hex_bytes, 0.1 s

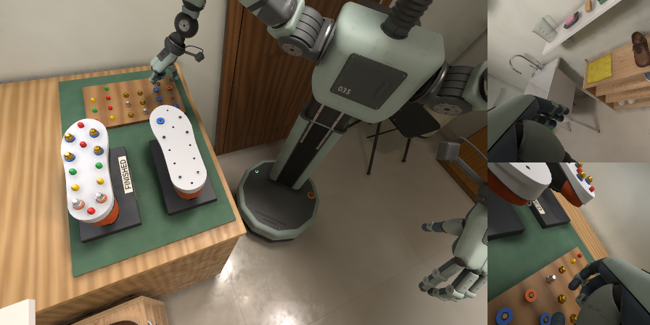R -178 607 665, 1 100 -1, -82 0 -57, 20, tips 13 17 91, 14 62 92, 5 36 62, -8 34 55. L 349 357 76, 0 100 0, 38 0 92, 81, tips 13 10 103, 18 -89 104, 3 -89 105, -11 -90 102. Base. Camera 737, 13 84 52, 99 -15 0

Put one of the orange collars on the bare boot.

72279B8897F07F384ABF8800800800800800800800800800800800800800800800800800800000800800800800800800800800800800800800800800800
